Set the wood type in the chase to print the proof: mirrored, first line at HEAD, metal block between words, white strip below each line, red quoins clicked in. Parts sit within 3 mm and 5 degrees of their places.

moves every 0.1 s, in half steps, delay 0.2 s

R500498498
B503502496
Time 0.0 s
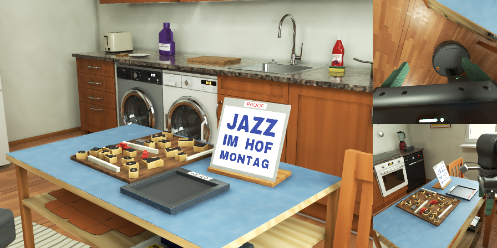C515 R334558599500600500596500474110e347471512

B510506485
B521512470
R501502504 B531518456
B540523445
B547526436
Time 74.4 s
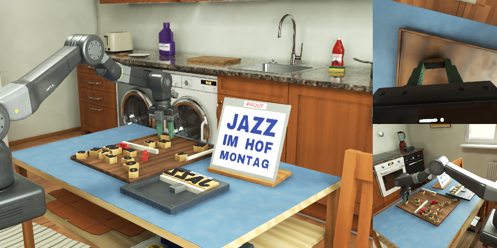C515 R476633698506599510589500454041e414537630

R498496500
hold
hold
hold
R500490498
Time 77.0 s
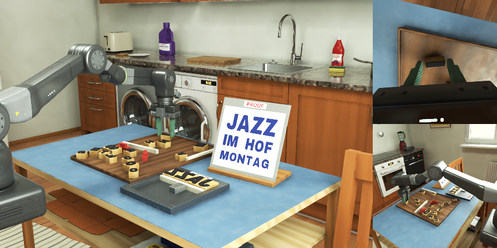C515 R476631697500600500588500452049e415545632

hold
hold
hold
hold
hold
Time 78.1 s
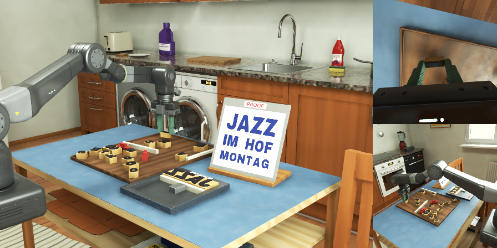C515 R476627697500600500588500452041e415544632

R507480454500484500500
R512484437500480500500
R517488416500476500500
R518488403500476500500
R520488394500476500500
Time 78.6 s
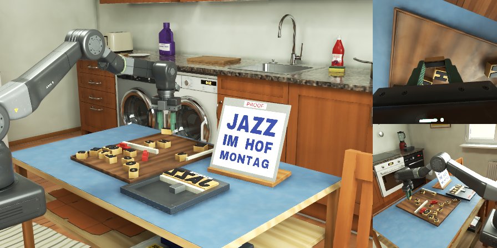C515 R478622687500600500593500464041e416532627

R519490391500474500500
R519492389498474500500
R519492389498474500500
R521494390500476500500
R521494390500476500500
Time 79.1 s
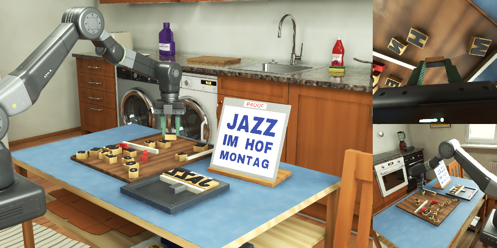C515 R483620658500600500599500487041e418515612

R519494389498474500500
R519496389498474500500
R519498391500476500500
R519498391500476500500
R519500389498474500500
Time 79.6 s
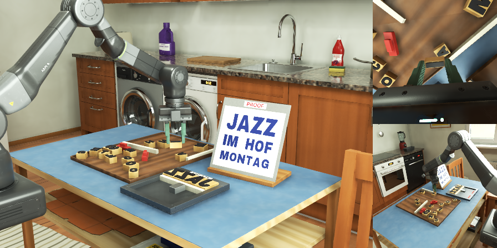C515 R489619629500600500599500511041e422505597

R521500390498474500500
R519502391500476500500
R519502391500476500500
R519502391498474500500
R519504391498474500500
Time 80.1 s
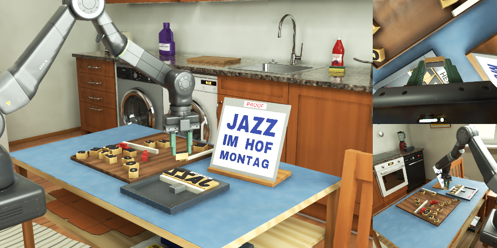C515 R494620600500600501594500533041e426500583

R519504391500474500500
R521504392500476500500
R520504394499476498500
R517506401499474498500
R513504415500476500500
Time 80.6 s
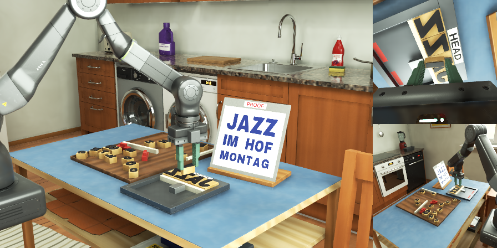C515 R499621570500600500584500555041e432499568

R511504431500478500500
R508502452498482500500
R503500470498488500500
R500498485500494500500
hold
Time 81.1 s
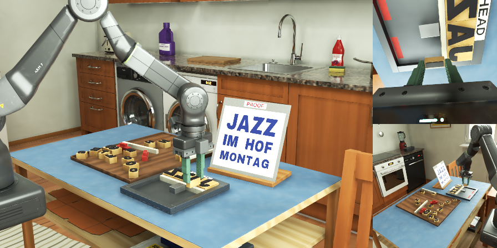C515 R503623552500600500571500570041e436500558

hold
hold
hold
R498498501
R497498503
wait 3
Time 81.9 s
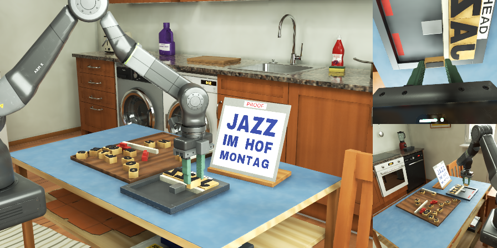C515 R503623551500600500570500571041e436500557

R496508499
R496520499
R498526500
R500526500
R500522498
R501516496
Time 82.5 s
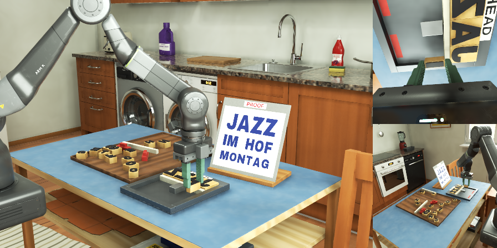C515 R503626551500600500570500571041e438502557

R501510496
R500506498500500500510
R500502498500500500504
hold
R498498500
